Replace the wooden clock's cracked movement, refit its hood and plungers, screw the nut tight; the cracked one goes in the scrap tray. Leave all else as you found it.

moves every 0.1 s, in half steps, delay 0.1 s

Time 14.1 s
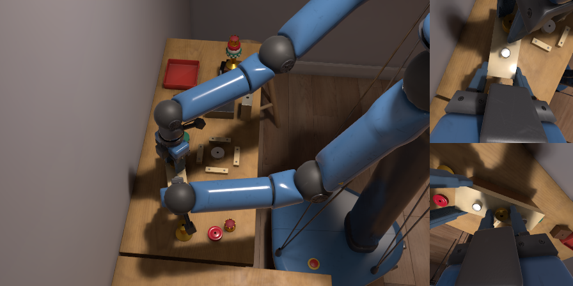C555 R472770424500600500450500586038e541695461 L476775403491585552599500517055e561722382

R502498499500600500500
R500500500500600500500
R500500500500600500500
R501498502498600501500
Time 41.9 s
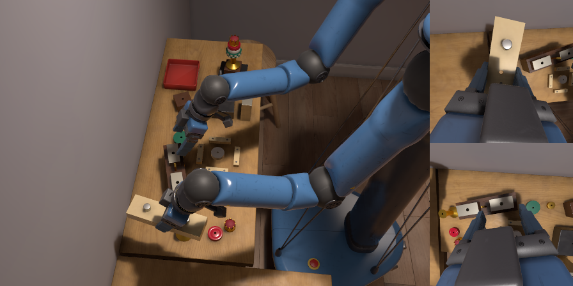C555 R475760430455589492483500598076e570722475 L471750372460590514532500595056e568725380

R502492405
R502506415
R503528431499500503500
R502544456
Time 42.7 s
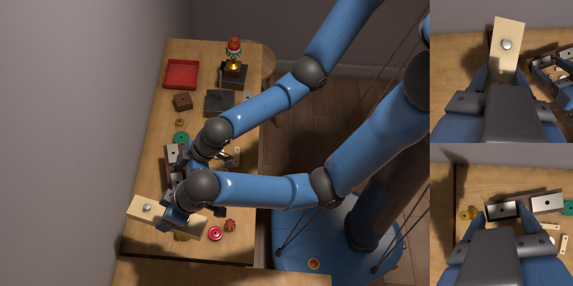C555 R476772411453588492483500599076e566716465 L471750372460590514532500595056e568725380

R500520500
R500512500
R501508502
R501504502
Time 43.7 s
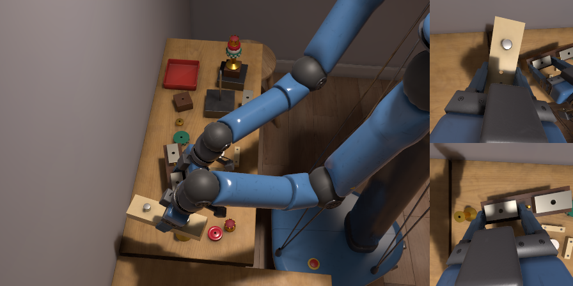C555 R476775411453588492483500599076e566716464 L471750372460590514532500595056e568725380

R501500502500500500460
R501500502500500500460
R503500501500500500490
R502500499500500500490
R500492500500500500490
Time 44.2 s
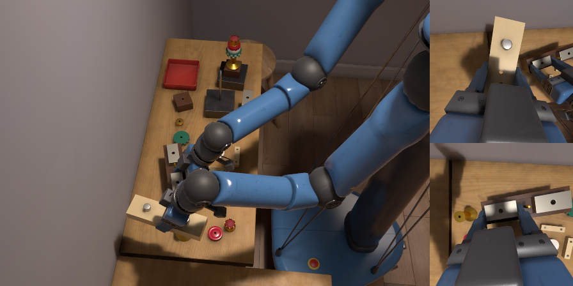C555 R476775411453588492483500599067e566716465 L471750372460590514532500595056e568725380

R500478500
R500460500
R501448502
R501432502
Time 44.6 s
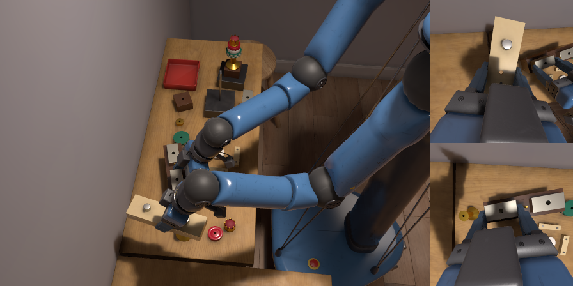C555 R476767411453588492483500599067e567717465 L471750372460590514532500595056e568725380

R501416502
R502408511
R504410531
R507428555
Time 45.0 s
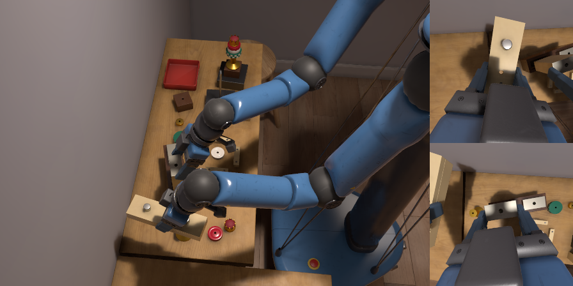C555 R476746416453588492483500598067e566717465 L471750372460590514532500595056e568725380

R513454578
R515478596500504500500
R515498600500508500500
R514512601500512500500
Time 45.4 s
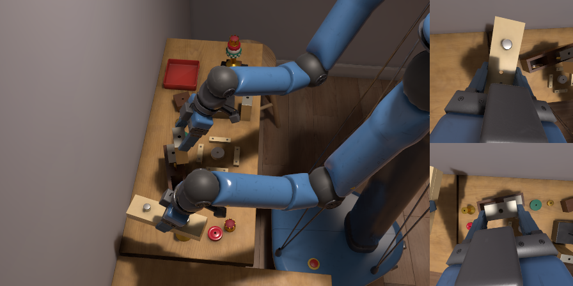C555 R479743436453588493487501599067e571722475 L471750372460590514532500595056e568725380

R514518601500516500500
R514520601502518499500
R511520600502520499500
R508518600500520500500
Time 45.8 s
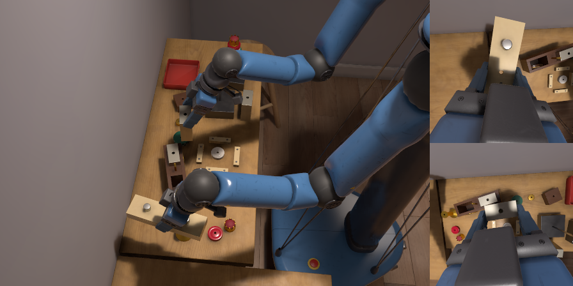C555 R482747456453588499499500600067e578726484 L471750372460590514532500595056e568725380

R508516600501518502500
R506514601501518502500
R503512603500518500500
R500512603500518500500
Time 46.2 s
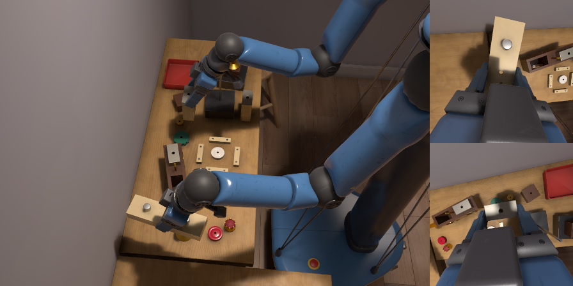C555 R483750479453588505512501599067e583728490 L471750372460590514532500595056e568725380

R499510601502518499500
R496506600502518499500
R492504601501518502500
R492506601501518502500
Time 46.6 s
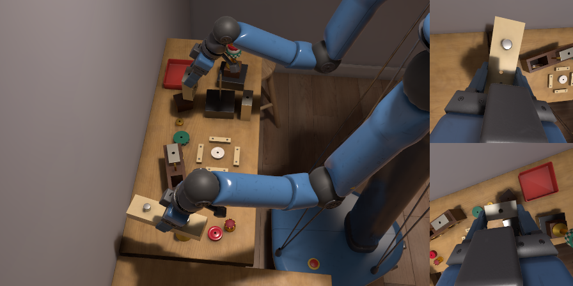C555 R481752501454588512526501597067e583728495 L471750372460590514532500595056e568725380

R492506601500516500500
R491508599500510500500
R491514592
R492518579
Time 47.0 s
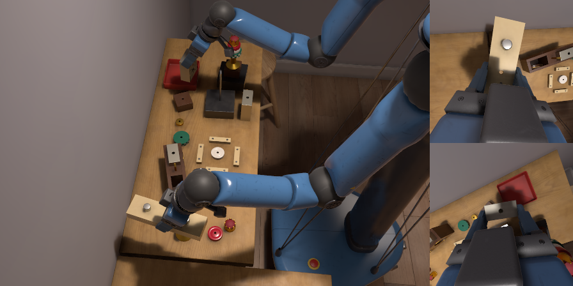C555 R479755523456588515533501594067e580727500 L471750372460590514532500595056e568725380

R496520563
R499522542
R498524523
R499522510
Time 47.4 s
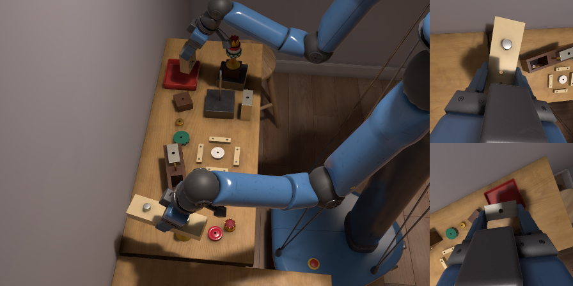C555 R478761534456588515533501594067e579727503 L471750372460590514532500595056e568725380

R501516504
R501510502
hold
hold
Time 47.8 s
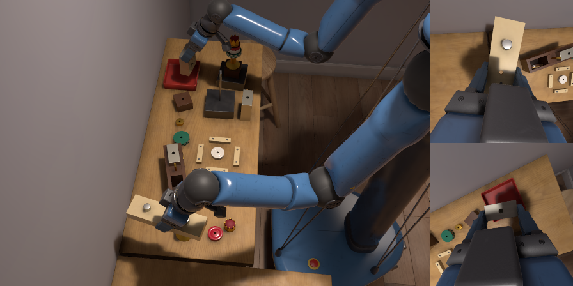C555 R478763534456588515533501594067e580727503 L471750372460590514532500595056e568725380

hold
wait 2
R491492504
R481490508
R474506512501502502500
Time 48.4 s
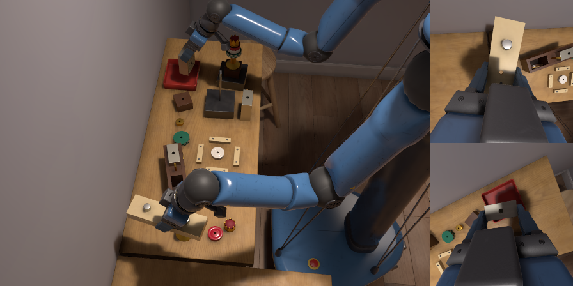C555 R476762535456588515533501594067e577726503 L471750372460590514532500595056e568725380

R472528511
R479538509
R494540502
R502534499
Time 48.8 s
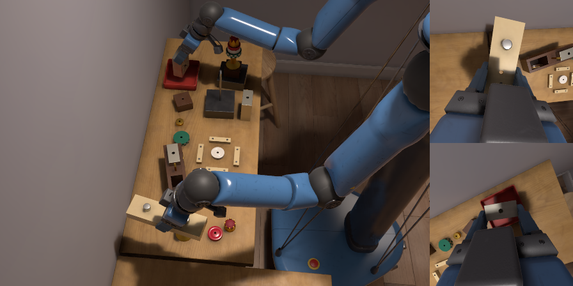C555 R472770537455588516534500594067e575725504 L471750372460590514532500595056e568725380

R503526498
R503520501
R501514502
R500510500
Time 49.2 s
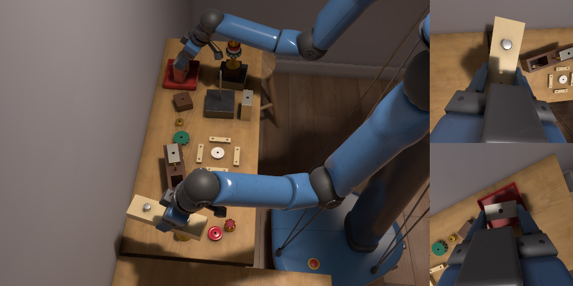C555 R472776537455588516534500594067e575725504 L471750372460590514532500595056e568725380

R500506500
hold
hold
R502498499
hold
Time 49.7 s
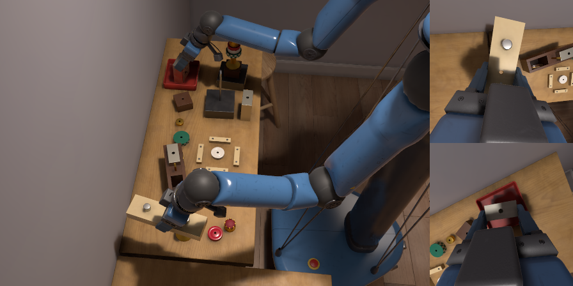C555 R472776537455588516534500594067e575725504 L471750372460590514532500595056e568725380

R500500500500500500521
hold
hold
hold
hold
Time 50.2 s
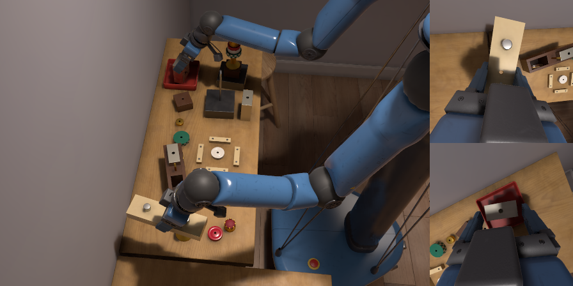C555 R472776537455588516534500594088e575725504 L471750372460590514532500595056e568725380

hold
R502496499
R502480499
R502462499
R504446492
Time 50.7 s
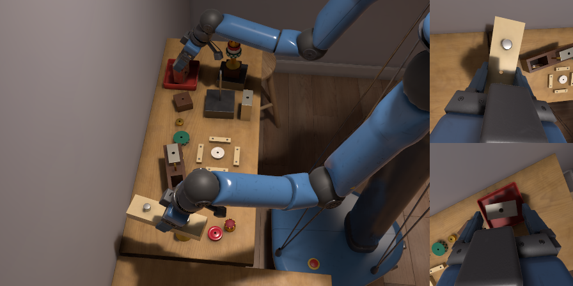C555 R472772537455588516534500594088e575725504 L471750372460590514532500595056e568725380

R511438481499498498500
R528444458501494497500
R539454436501492497500
R545468423499492498500
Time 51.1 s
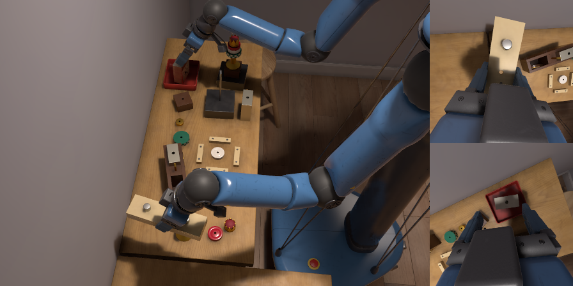C555 R477760528456588515531500595088e579727501 L471750372460590514532500595056e568725380

R551478417499492498500
R556488418501492497500
R562494423499492498500
R570496432498492497500
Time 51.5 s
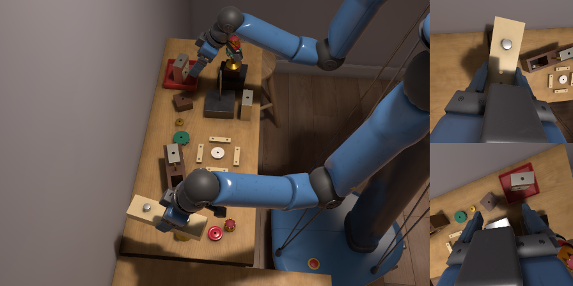C555 R490756510456589512525500597088e591730496 L471750372460590514532500595056e568725380

R576498441498492497500
R584502452499492498500
R590506462499492498500
R594510472499492498500
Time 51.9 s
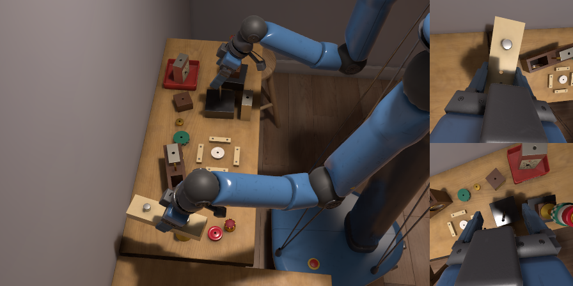C555 R508757499457590509519500598088e609731495 L471750372460590514532500595056e568725380

R594512479499492498500
R590516484499492498500
R581522485499492498500
R564526489
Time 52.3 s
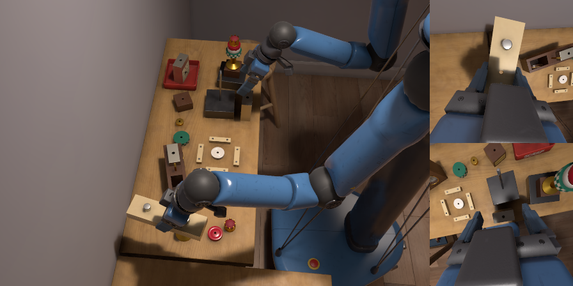C555 R528760495457590505513500599088e630728496 L471750372460590514532500595056e568725380

R543530493
R524530496
R509528499
R502522499
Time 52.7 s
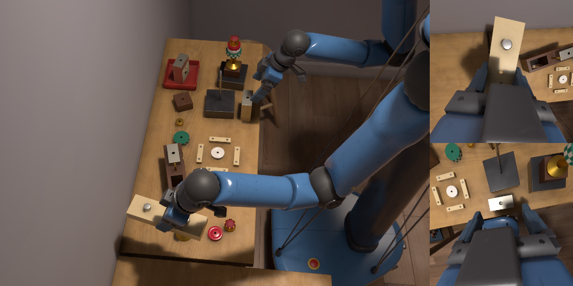C555 R534767494457590505513500599088e638725498 L471750372460590514532500595056e568725380

R500516500
R501510502
hold
hold
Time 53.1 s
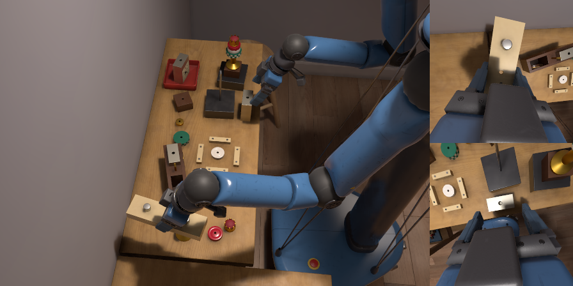C555 R534769494457590505513500599088e638725498 L471750372460590514532500595056e568725380

hold
hold
R484508501500496500500
R469518501500494500500
R478524500
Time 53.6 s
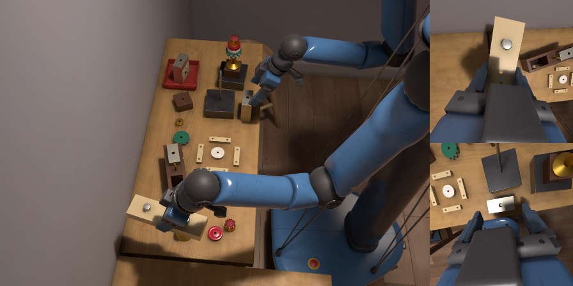C555 R531771494457590504510500599088e635726497 L471750372460590514532500595056e568725380

R493526500
R500522500
R503518501
R503512501
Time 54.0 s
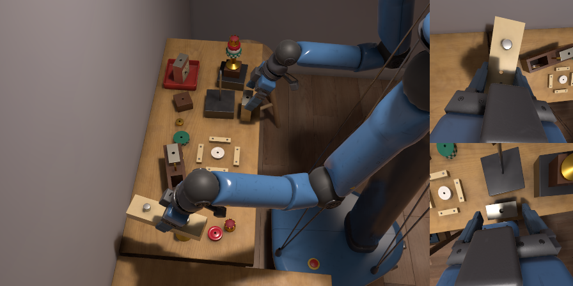C555 R530776494457590504510500599088e635726497 L471750372460590514532500595056e568725380

R500506500
R500502500
hold
hold
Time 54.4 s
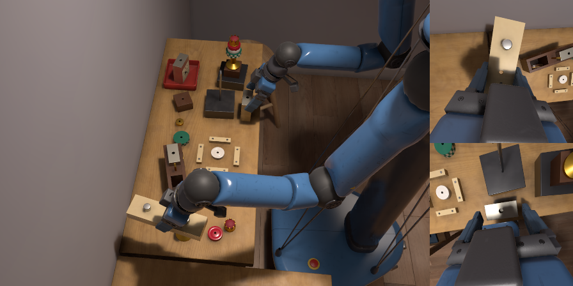C555 R530777494457590504510500599088e635726497 L471750372460590514532500595056e568725380

hold
R500500500500500500460
R500500500500500500460
R500500500500500500460
hold
R501498502500500500460
R501498502500500500490
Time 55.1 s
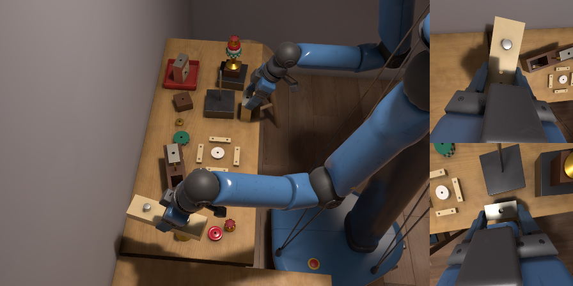C555 R530777494457590504510500599067e635726497 L471750372460590514532500595056e568725380

R500490500500500500490
R502476499500500500490
R500462500
R500450500
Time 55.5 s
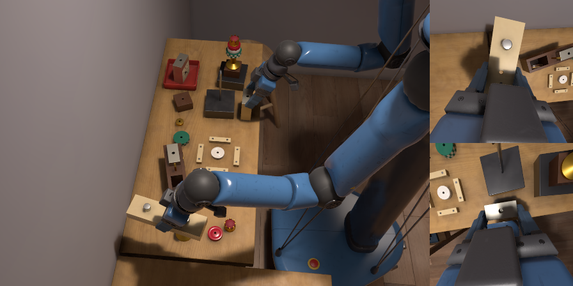C555 R530773494458590504510500599067e635726497 L471750372460590514532500595056e568725380

R497436495
R493424486
R484424468
R471436445
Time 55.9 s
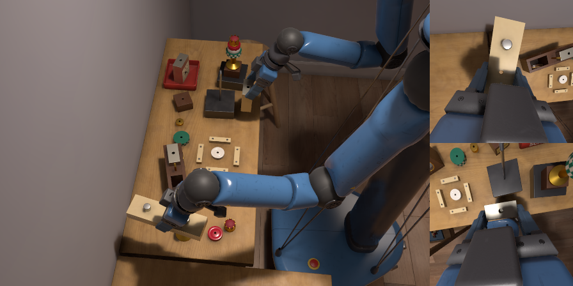C555 R529759492457590504510500599067e629728498 L471750372460590514532500595056e568725380

R461454425
R456470414
R456480411500496500500
R456486411500494500500
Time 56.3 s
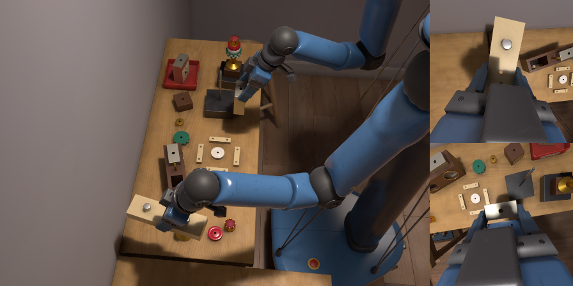C555 R520750475458590505510500599067e611731497 L471750372460590514532500595056e568725380

R455490410500492500500
R455492410497490499500
R452492412497488499500
R450492413498488501500
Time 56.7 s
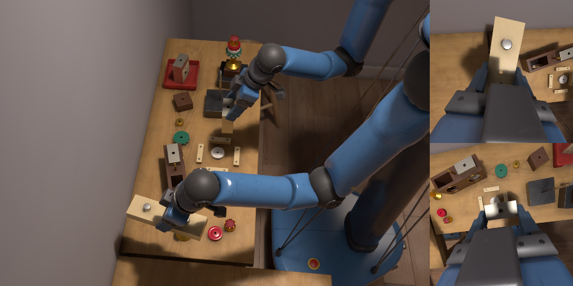C555 R510748455458591502504500600067e595730489 L471750372460590514532500595056e568725380

R450490413498488501500
R450488416500488500500
R448486417500488500500
R444484417498488501500
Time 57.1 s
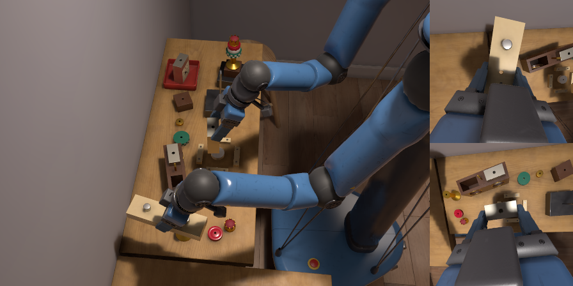C555 R498746436458591498495500600067e581726477 L471750372460590514532500595056e568725380

R442486423498488501500
R441488429500488500500
R447492437498490501500
R458502451498492501500
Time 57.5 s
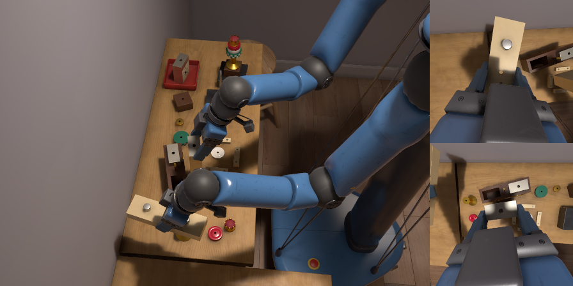C555 R485744418459591494486500599067e568718466 L471750372460590514532500595056e568725380

R472512468
R484520482
R493520493499498503500
R498518501
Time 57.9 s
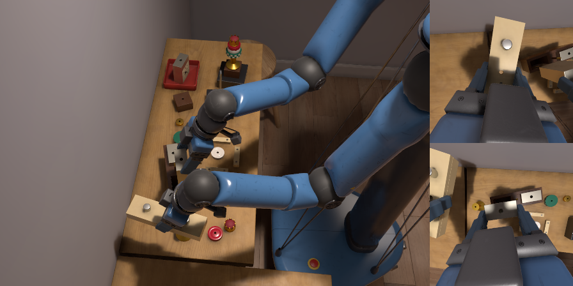C555 R480747412458591493483500599067e565715463 L471750372460590514532500595056e568725380

R501512502500500500500
hold
hold
hold
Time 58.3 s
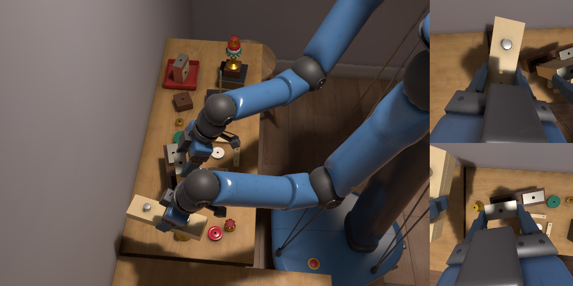C555 R479749412458591493483500599067e566716464 L471750372460590514532500595056e568725380

hold
hold
R498506501501500504500
R497512499503500508500
R496516498502500511500
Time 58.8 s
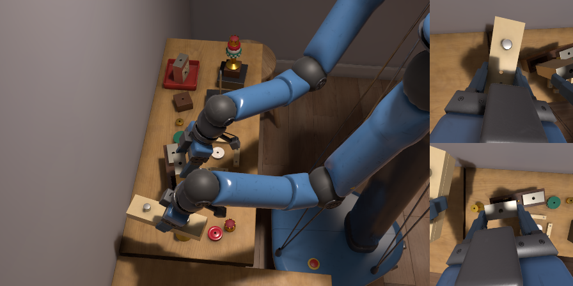C555 R479751412456589494483499599067e566716464 L471750372460590514532500595056e568725380

R495518496503500512500
R493518497503500512500
R494514499502500511500
R497512499
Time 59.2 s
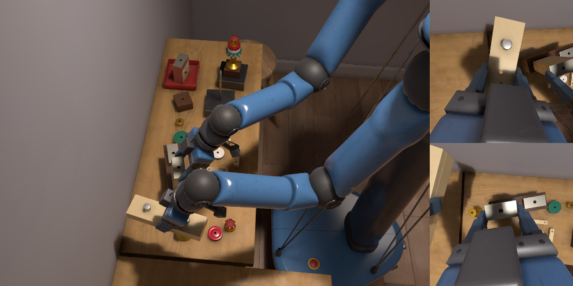C555 R477755411448585496483495598067e569718464 L471750372460590514532500595056e568725380

R500510500
R502508499
R503508501
R506504498
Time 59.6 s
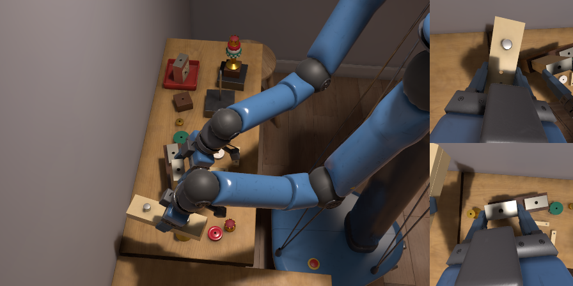C555 R478758411448585495483495598067e569718465 L471750372460590514532500595056e568725380

R508500495
R502500496498500494500
R496502501497500488500
R492504503495498484500
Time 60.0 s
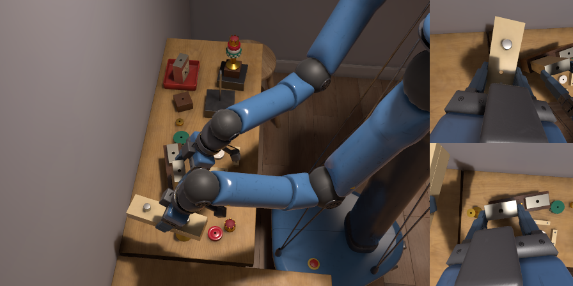C555 R477758411452588494483497598067e568717464 L471750372460590514532500595056e568725380

R492504503495498484500
R497508502
R498510501
hold
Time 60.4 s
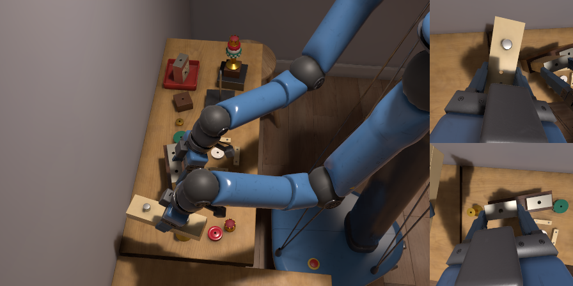C555 R476760411457590492482500598067e565715464 L471750372460590514532500595056e568725380

hold
hold
hold
R501512502
R501526502
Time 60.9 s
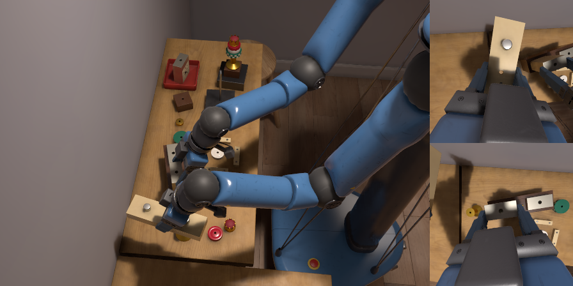C555 R476761411457590492482500598067e565715464 L471750372460590514532500595056e568725380

R501536502
R503540501
R503540501
R502534499
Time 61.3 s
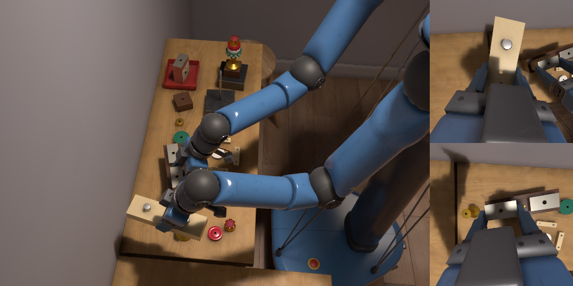C555 R476769411457590492482500598067e565716464 L471750372460590514532500595056e568725380

R502524499
R503516501
R501508502
R501504502
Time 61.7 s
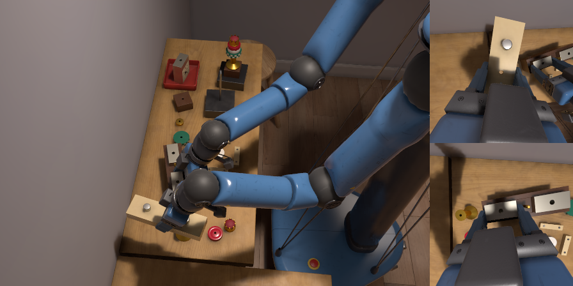C555 R476774411457590492482500598067e565715464 L471750372460590514532500595056e568725380

hold
hold
hold
R502500499500502500510
R502500499500502500508
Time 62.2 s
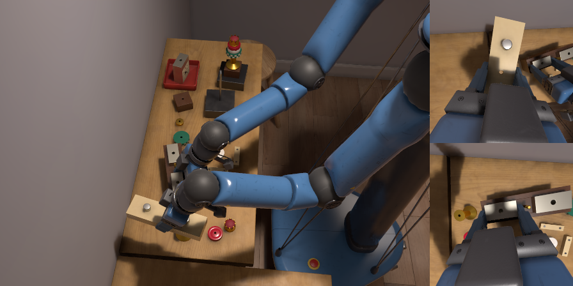C555 R476775411457590492483500598067e565715464 L471750372460590514532500595056e568725380

hold
hold
R501488502 L501488504
R501472502 L499468513
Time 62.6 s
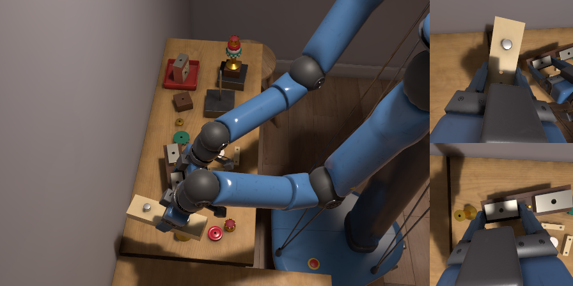C555 R476774411457590493483500599075e565715464 L471749372460590514532500595056e567725380

R502454503 L498464533500502500500
R503440505 L495480558500508500500
R513438520 L494496575500520500500
R531444544 L495504584500538500500
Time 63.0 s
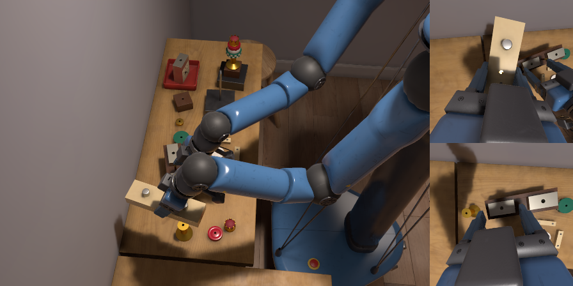C555 R477762413457590492483500599075e566717465 L470745384461590517540500592056e565724383

R546458563 L499508589501552502500
R553472570 L502508594501558502500
R554482572 L507508598500560500500
R550486570 L509508597500560500500
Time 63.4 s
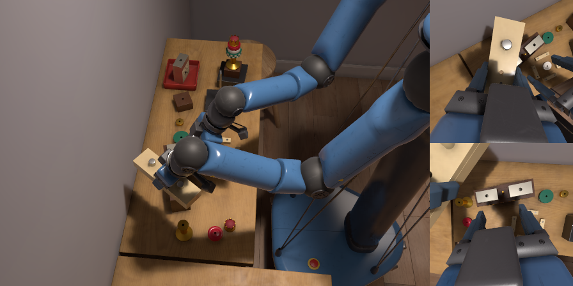C555 R488755428457590492483500599075e577724475 L470747405471590532574500567056e561722387

R544498560 L509518590502558499500
R531516544 L508532578502554499500
R519528526 L507538558500546500500
R509530511 L505540533501538502500
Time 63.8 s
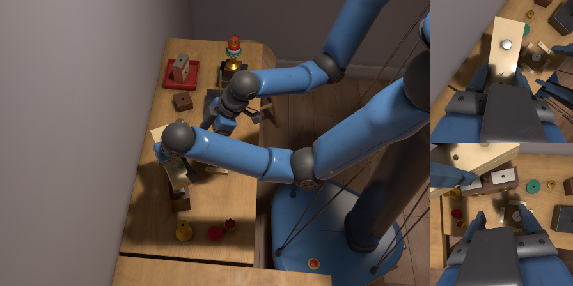C555 R495757438457590492483500599075e586728482 L471753422487591540595500531056e556720391

R502526503 L504538517501526502500
R500520500 L503532505500514500500
R502512499 L503522501500508500500
L500516500
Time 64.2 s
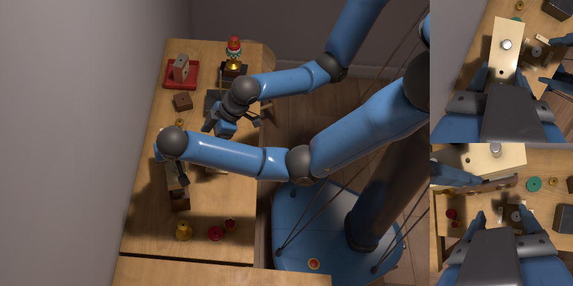C555 R496762438457590493483500599075e587728483 L472761424493590543599500517056e555719392

R501500502 L500510500
hold
L502500499
hold
L500498500
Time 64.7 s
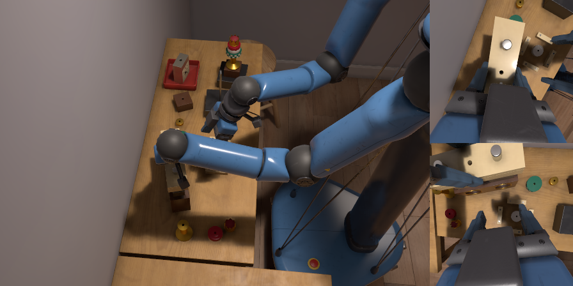C555 R496762438457590493483500599075e587728483 L472762424493590543599500517056e555719392

hold
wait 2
R501506523499500503473 L502510499
R503512548501498502500 L502520499
R504516564506486498500 L501522502
